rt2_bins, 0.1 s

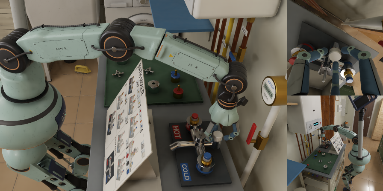R 645 -207 96, 0 0 -100, -2 -100 0, 44, tips 0 -30 147, 27 12 146, -25 17 147. Base. Camera 350 -807 827, 4 75 -66, 100 -6 0

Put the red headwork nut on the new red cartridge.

0 128 128 128 128 128 128 127 128 129 128 127 128 128 128 128 128 128 128 128
